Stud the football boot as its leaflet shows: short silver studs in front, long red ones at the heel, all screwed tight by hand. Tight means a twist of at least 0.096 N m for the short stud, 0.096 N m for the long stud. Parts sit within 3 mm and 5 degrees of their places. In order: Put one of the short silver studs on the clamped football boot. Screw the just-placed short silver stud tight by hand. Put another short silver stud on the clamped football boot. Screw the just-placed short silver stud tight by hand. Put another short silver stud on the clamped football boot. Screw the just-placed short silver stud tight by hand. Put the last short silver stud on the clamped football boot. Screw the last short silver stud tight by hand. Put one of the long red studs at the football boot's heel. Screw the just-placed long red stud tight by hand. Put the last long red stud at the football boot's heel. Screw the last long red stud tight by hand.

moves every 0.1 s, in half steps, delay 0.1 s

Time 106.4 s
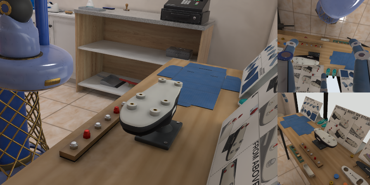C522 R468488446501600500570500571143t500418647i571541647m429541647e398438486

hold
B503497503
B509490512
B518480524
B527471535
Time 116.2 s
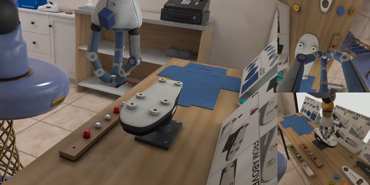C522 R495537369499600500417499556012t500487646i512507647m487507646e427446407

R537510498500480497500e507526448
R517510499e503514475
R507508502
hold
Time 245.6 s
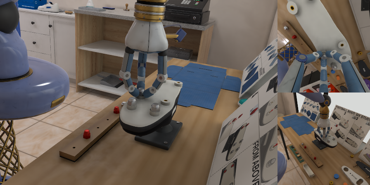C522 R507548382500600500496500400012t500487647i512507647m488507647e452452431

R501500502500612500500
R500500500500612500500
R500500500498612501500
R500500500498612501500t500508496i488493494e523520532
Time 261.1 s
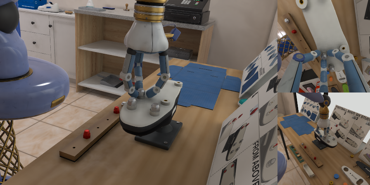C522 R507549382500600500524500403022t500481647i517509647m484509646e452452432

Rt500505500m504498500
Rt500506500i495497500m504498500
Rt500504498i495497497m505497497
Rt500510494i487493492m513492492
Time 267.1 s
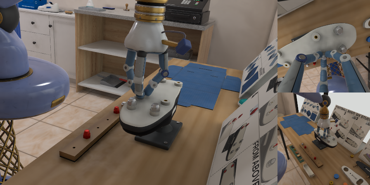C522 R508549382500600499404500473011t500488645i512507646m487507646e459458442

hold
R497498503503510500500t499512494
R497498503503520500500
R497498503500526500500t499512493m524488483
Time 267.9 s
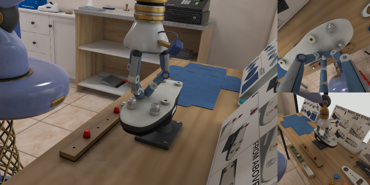C522 R508549382500600500400500497011t500488645i512506645m487507646e461459443

R498498504501518502500
R498498504501512502500
hold
hold
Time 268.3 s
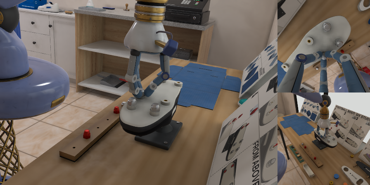C522 R508549382500600499400500508011t500488646i512506645m487507646e462460444

R498498504502510499500
R498498504500520500500
R498498504500524500500
R498498504500526500500t499512494i478497489m523490485
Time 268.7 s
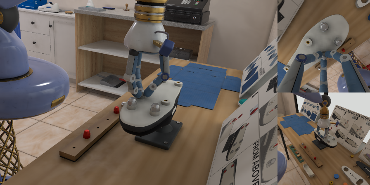C522 R508549382500600499402500517011t500488646i512506645m487507646e462460445

R498498504500526500500
R498498504500524500500t499512494m525489484
R498498504502522499500t499512493m526488482
R498498504503520500500t499512493m525489483
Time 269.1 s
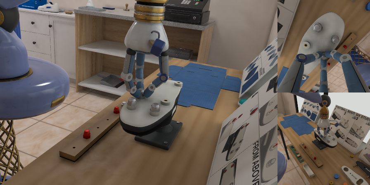C522 R508549382500600499406500535011t500488646i512507646m487507646e463461446

R500498503501512502500t499512493m523490484
hold
hold
R498498504500510500500
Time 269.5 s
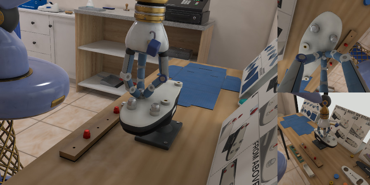C522 R508549382500600500409500541011t500488645i512507646m488507646e464462446

R498498504500520500500
R498498504500526500500
R498498504502528499500e507510512
R498498504502526499500t499512494m523488484
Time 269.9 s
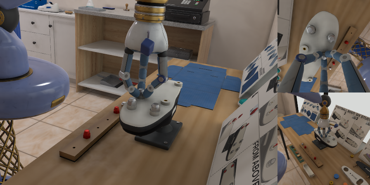C522 R508549382500600499416500554011t500487645i512506646m488508645e464463447

R500498503500524500500
R500498503500522500500t499512494i476499488m524486482
R498498504500520500500t499512494m522486484
hold
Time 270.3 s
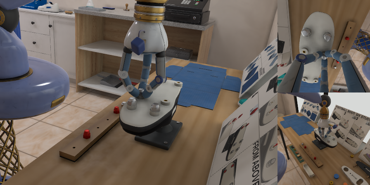C522 R508549382500600499426500567011t500487646i512506646m489509645e466465449

R500498503m523485482
hold
Rt499513493m522485484
hold
hold
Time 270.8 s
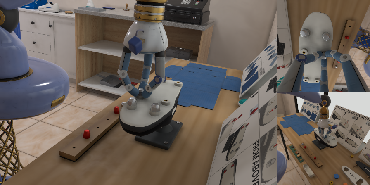C522 R508549382500600499428500569012t500487646i512506646m489508645e466465449

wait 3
Rt500511495i481497491m517488488
Rt500504498i492499497m507495496
Rt500499500i500501500m499500500
Ri501501500m499501500
Rt500499500m499501500
R501500502500502500500t500498499i501502499m498501499
Rt500498499
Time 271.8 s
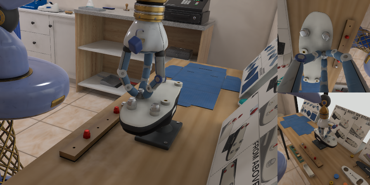C522 R508548382500600500428500570016t500484647i515507647m487509646e466465449

Rm499501500
R500498500500496500500
R499498498500462500500i500501500
R499498498502424499500
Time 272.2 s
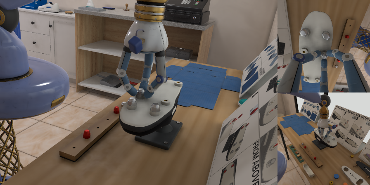C522 R508548382500600499428500569020t500482646i516508646m486510645e466465449

R497498500503406500500
R498496501500402500500t500499500m499500500
R500496500500402500500t500499501m498500501
R500498500500402500500t500499501i500501501
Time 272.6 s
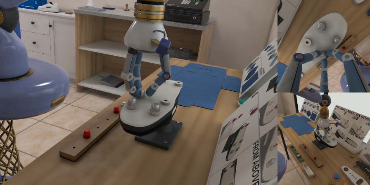C522 R508548382500600500401500513020t500482646i516509646m486510646e462460444

R500500500502402499500
R500500500502402499500
R500498500502402499500e485488481
R500500500500402500500m499500500
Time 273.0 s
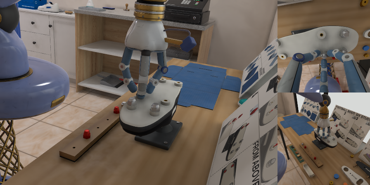C522 R508548382500600500418500443022t500481647i516510647m484510646e457456439

R500502500500400500500
R499502498502402499500i501500500
R499500498502402499500
R500500500500406500500
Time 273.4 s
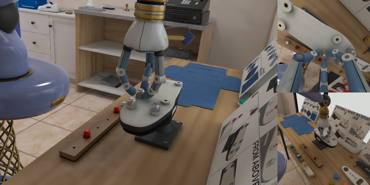C522 R508548382500600500477500403023t500481647i516510647m483510647e454453434

R500500500500440500500
R500500500500476500500
hold
hold
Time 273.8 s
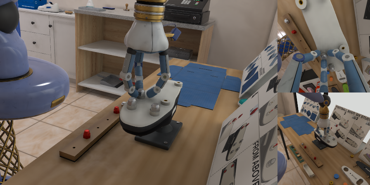C522 R508548382500600499524499403023t500481647i517510647m483510647e452452431

Rt500503500i498499500m502499500
Rt500505500i495497500m504497500
Rt500505500
Rt500505500i495497500m504497500
Rt500501500m501500500
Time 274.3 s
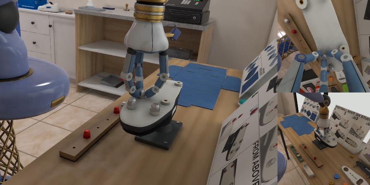C522 R508548382500600499524499403016t500485647i514508647m486508647e452452431

Rt500506497i492495496m508495496
Rt500512493i484491490m516491490
Rt500517490i478487484m522487485
Ri479488485m521488486
hold
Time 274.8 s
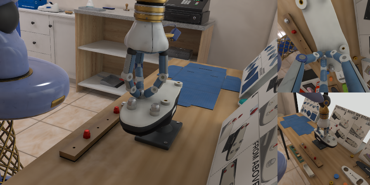C522 R508549382500600499523499403011t500488646i511507646m487507646e452452432

R500498500500502500500i480488486
R500498500500508500500
R500498500500514500500
R500498500500520500500
R500498500500526500500
